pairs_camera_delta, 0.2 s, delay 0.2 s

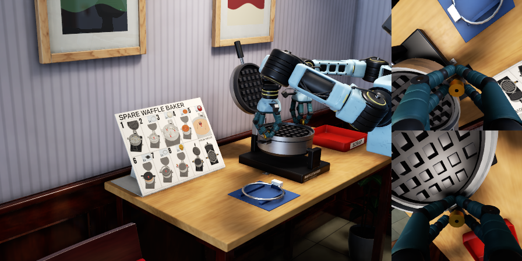R 431 -44 1914, -1 96 28, -31 -27 91, 0, tips 19 -8 131, 19 5 131, -19 19 131, -19 -19 131. L 268 8 1729, -2 96 28, -99 2 -13, 0, tips 19 4 131, 19 -9 131, -19 -19 131, -19 19 131. Base. Camera 664, 1 -96 -28

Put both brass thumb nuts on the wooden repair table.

R: position x=+9 y=+3 z=-11 rotation rx=+0.6 ry=-45.3 rz=-13.2 thumb thumb_x=+0 thumb_y=+2 thumb_z=-1 index index_x=+0 index_y=-4 index_z=-2 middle middle_x=+0 middle_y=-6 middle_z=-2 ring ring_x=+0 ring_y=+5 ring_z=-2 | L: position x=+10 y=-2 z=+4 rotation rx=+0.3 ry=-33.9 rz=-9.8 grip=+1 thumb thumb_x=+0 thumb_y=-2 thumb_z=-1 index index_x=+0 index_y=+3 index_z=-1 middle middle_x=+0 middle_y=+5 middle_z=-1 ring ring_x=+0 ring_y=-5 ring_z=-2 | base forward=+0 left=+0 turn_left=+0.0
